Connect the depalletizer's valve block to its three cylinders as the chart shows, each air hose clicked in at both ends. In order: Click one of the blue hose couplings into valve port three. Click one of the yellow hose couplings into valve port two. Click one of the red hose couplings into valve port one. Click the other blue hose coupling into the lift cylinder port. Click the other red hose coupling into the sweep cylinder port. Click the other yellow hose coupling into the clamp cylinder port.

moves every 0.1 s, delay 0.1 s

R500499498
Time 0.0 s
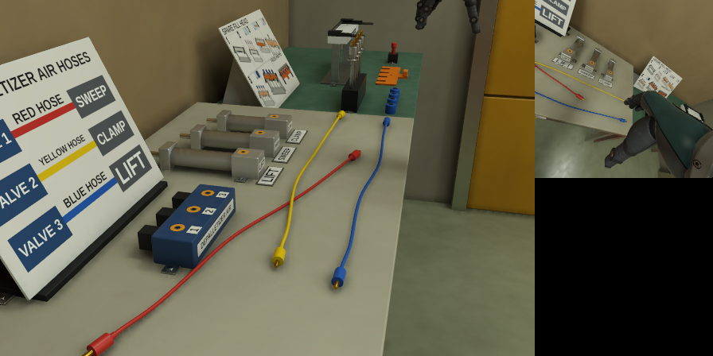C524 R597547551500600500415499552096t515488623i521606624m504606625r487607622l472604602e701491545

Rm500498500
Ri498500500m500481499r500489501l500498501
Ri496500500m500456485r500458494l502476507
R501500499i495500500m502445462r502437467l506446496
Rm502460456r503450448l507439468
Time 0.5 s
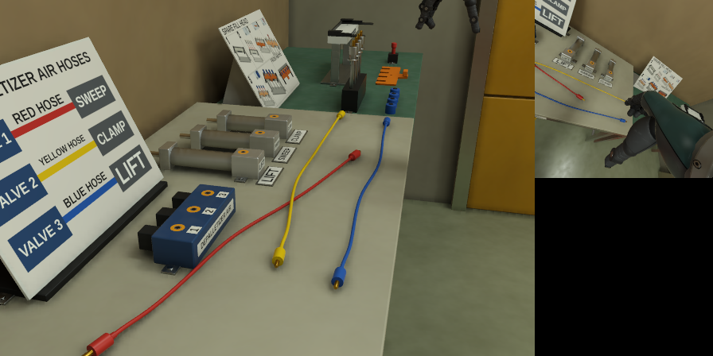C524 R597547551500600500415499552080t515488623i517606624m504561609r488562613l474576609e701491545

Ri498500500l505462455
Rl501489465
Rm500499494l500500486
Rm500500495r500501495l501500495
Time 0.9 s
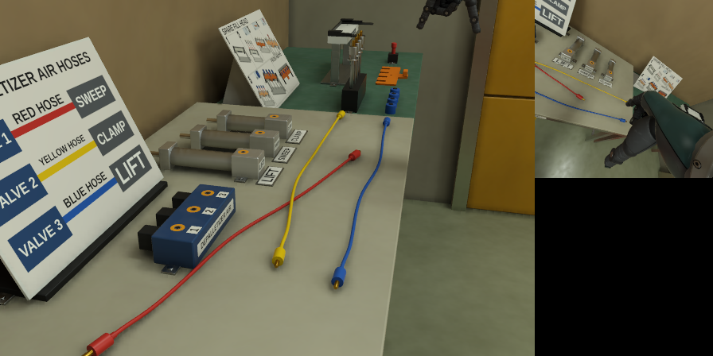C524 R597547551500600500415499552072t515488623i515605624m506543578r490539571l478538563e701491545

Rl501501497 B500503502
Rl500501497 B500509506
Rr500500499l500501499 B501519511
B501530517
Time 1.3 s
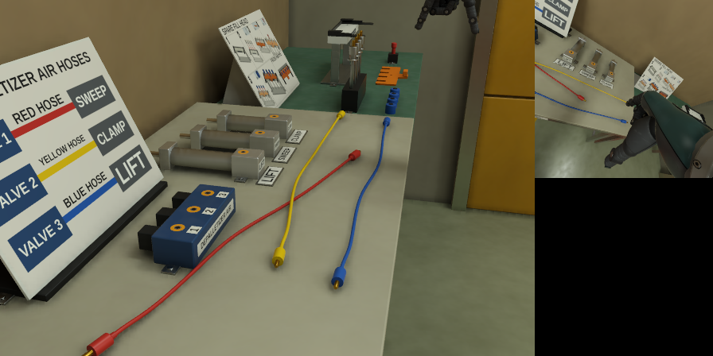C524 R594547548499600500414499551072t515488623i515605624m506544574r490540566l479539560e697491542

R498499496 B502539523
B502547528
B501554532
B501560535
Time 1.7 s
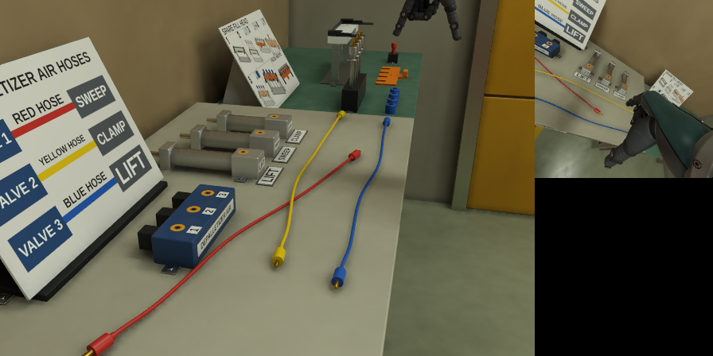C524 R575547525500600500410500544072t515488623i515606624m506544574r490540566l479539560e678490528

B501564538
B501568540
B501570542
B501571542
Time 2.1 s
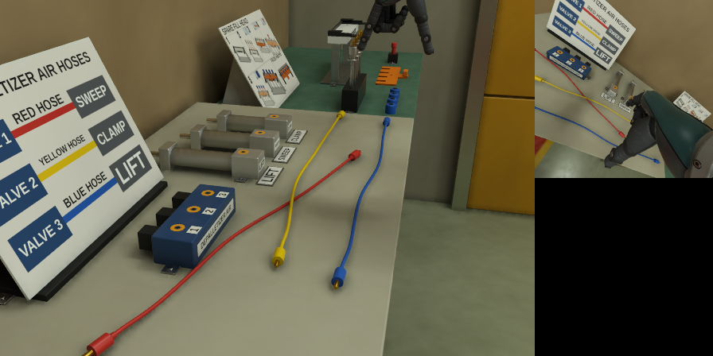C524 R551547488500600500406499533072t515488623i515606624m506544574r490540566l479539560e654491504

B501570542
B501568540
B501564539
B501560536
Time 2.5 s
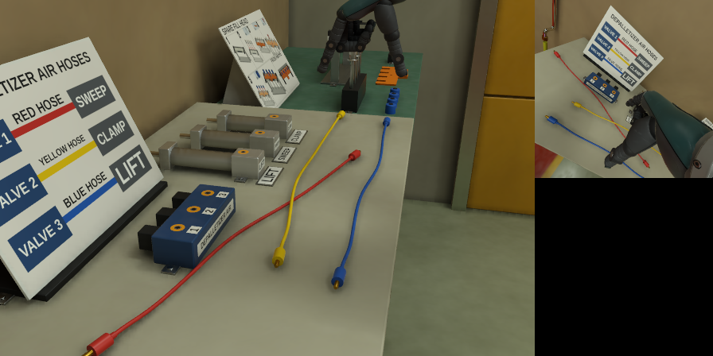C524 R532547448500600500402499522072t515488623i515606624m506544574r490540566l479539560e633491477

B501554532
B502547528
B501539523
B501530518
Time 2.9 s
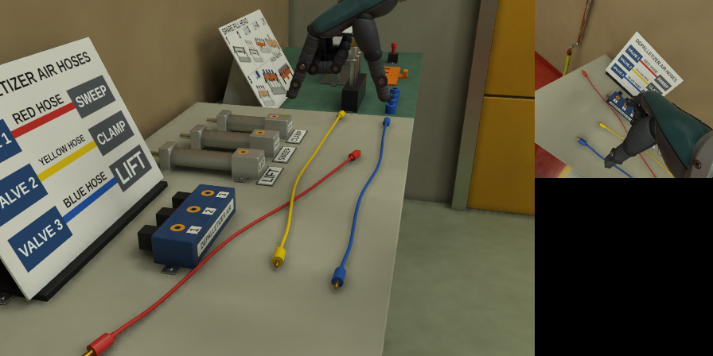C524 R521547419500600500401499513072t515488623i515606624m506544574r490540566l479539560e619491456

B501521512
B501511507
hold
hold
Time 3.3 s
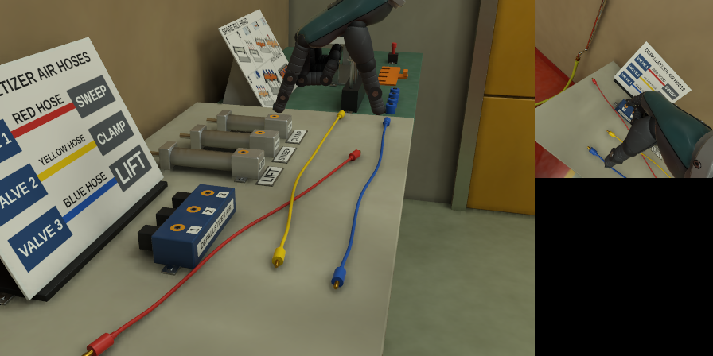C524 R519547410499600500401499511072t515488623i515606624m506544574r490540566l479539560e615491450

hold
hold
hold
hold
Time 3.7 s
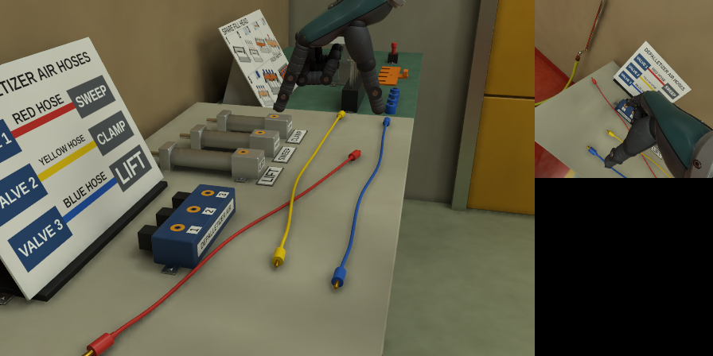C524 R519547411499600500401499511072t515488623i515606624m506544574r490540566l479539560e615491450

hold
hold
R501510499498501500500t500503501i500498501
R501521499496501501500t500508501i500492501
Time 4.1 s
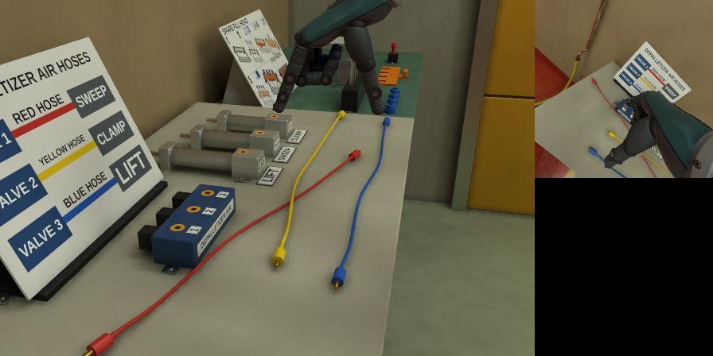C524 R519548411499600499401499511071t515488623i515605624m506544574r490540566l479539560e615491450

R502532500494501501500t500511501i500488501
R502537500493502502500t500511500i500489500
R502540501493503502500t500512500i500493499
R503541502492503502500t500512500i500492499
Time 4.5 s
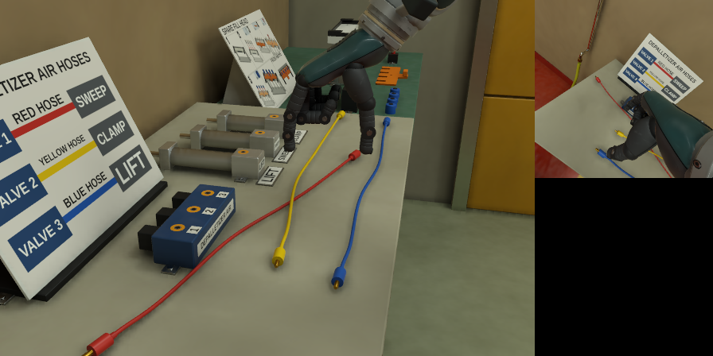C524 R519563411497599490401498514050t515502624i515590625m506544574r490540566l479539560e614496455

R505540504491502502500t500514500i500488500
R506537506490502502500t500512500i500488500
R508535508490503502500t500511500i500488500
R509533510490503502500t500501500i500497500
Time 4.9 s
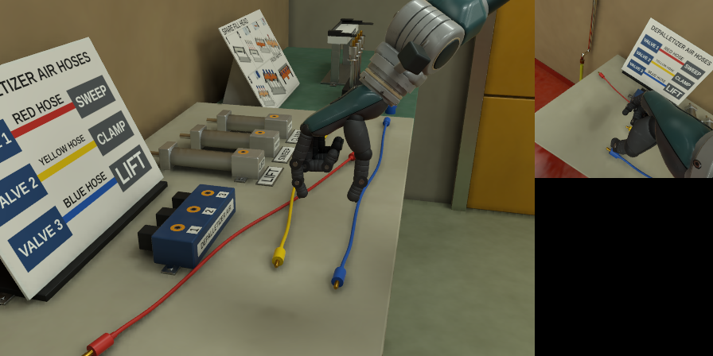C524 R520579413494597476402498518027t515518624i515577625m506544574r490540566l479539560e615507463

R510531512489503502500t500507499i500490499m500500499r500500499l500500499
R511530514488504503500t500499500i500498500m501500500r500499500
R512530515488504503500t500503500i500496500r499500500e526548518
R512530514488503502500t500505499i500495499r499500500
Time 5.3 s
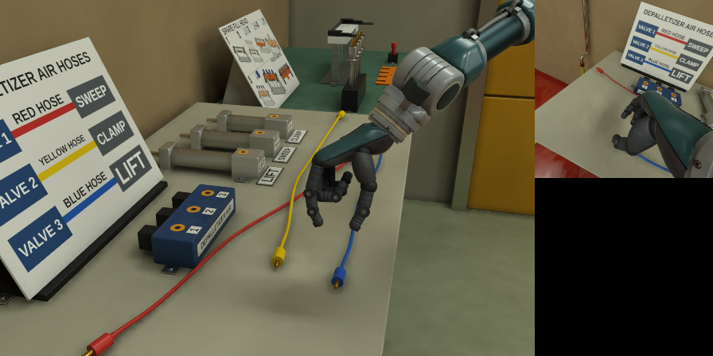C524 R524592419488591460403498523022t515520624i516571625m507543574r490540566l479539559e624527472

R511528513489503502500t501519496i502482495m500500498r500501498l500500498
R510526513490504502500t500499500i500501500m499500500r501500500l500500501
R510523512491503502500t500506499i500495499m499500499r500500499l501500500
R509520510493502501500t499492502i498510503m500500502r500500501l500500501
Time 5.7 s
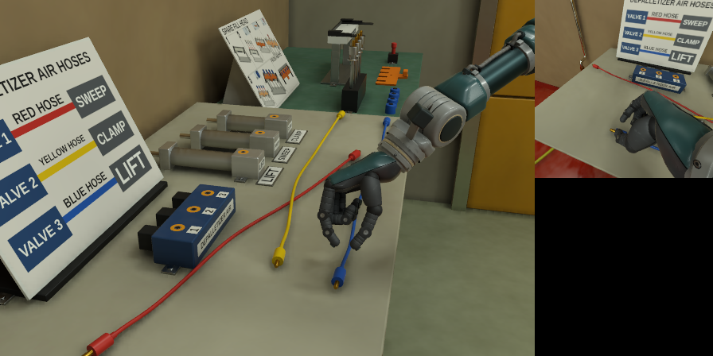C524 R528603425484583446404499527011t515528623i516564624m506543573r490540565l479539559e629530472

R507516508494502501500m500500501
R506513505495502501500
R503508502i500502500
R502504499
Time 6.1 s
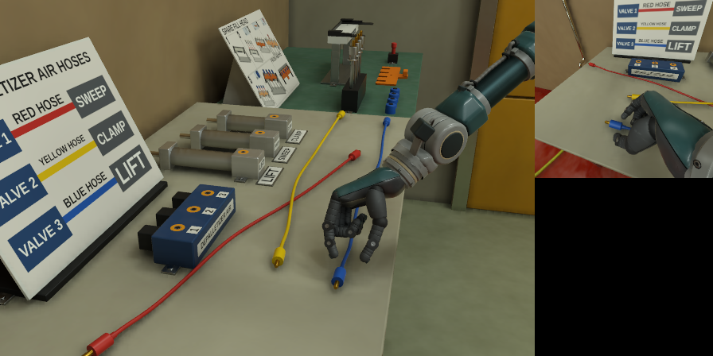C524 R530609428482579441404500529018t515524624i515570626m506543574r490540566l478539559e629529472

R501502497
hold
hold
hold
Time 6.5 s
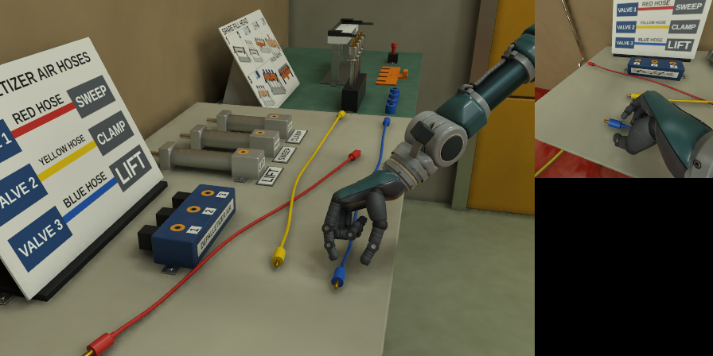C524 R530609428482579441404500529018t515523624i515570625m506543574r490540566l478539559e629530472

hold
R497504493
R493508490500499500500
R493511490
R497512492
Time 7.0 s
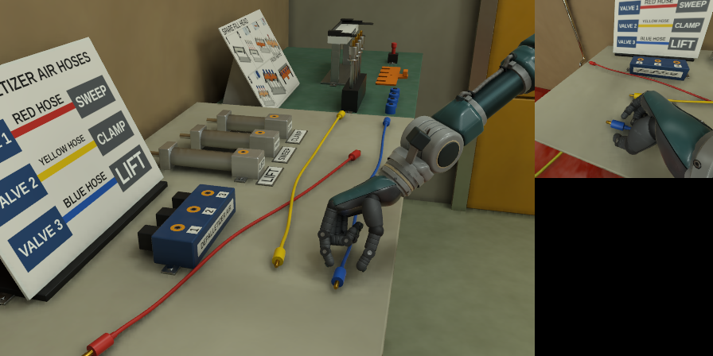C524 R528612425483579441404500529018t515523624i515570625m506543574r490540566l478539559e629539474

R498511493
R499510493
hold
R502505497
